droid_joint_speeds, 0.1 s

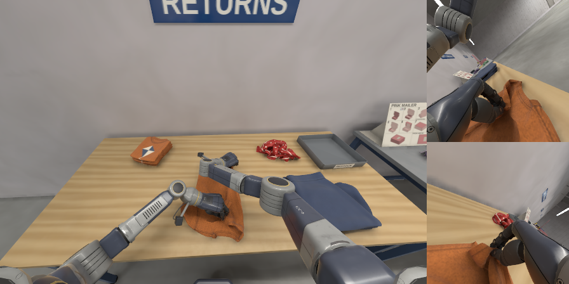R joints -9 61 -83 36 4 -85 110, 666 -105 875, 29 -33 -90, 60 -67 44, 0, tips 14 38 124, 24 48 125, 6 50 125, -10 43 56, -22 42 51. L joints 42 35 -84 80 95 -62 -81, 383 -38 855, -6 -42 -91, 13 90 -42, 0, tips 14 -41 124, 23 -47 124, 6 -51 125, -10 -43 56, -22 -42 51. Torso joints 635. Base. Head 0 40. Camera 119 1 1506, 76 0 -65, 0 -100 0

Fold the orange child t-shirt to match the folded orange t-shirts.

[-0.06, -0.09, -0.02, -0.18, -0.07, 0.12, 0.11, 1.00, 0.000, 0.000, 0.000, 0.000, 0.000, 0.000, 0.000, 0.000, 0.000, 0.000, 0.000, 0.000, 0.000, 0.000, 0.000, 0.00, 0.00, 0.00, 0.00, 0.00, 0.00, 0.00, 1.00, 0.000, 0.000, 0.000, 0.000, 0.000, 0.000, 0.000, 0.000, 0.000, 0.000, 0.000, 0.000, 0.000, 0.000, 0.000, 0.000, 0.000, 0.000, 0.00, 0.00, 0.00]
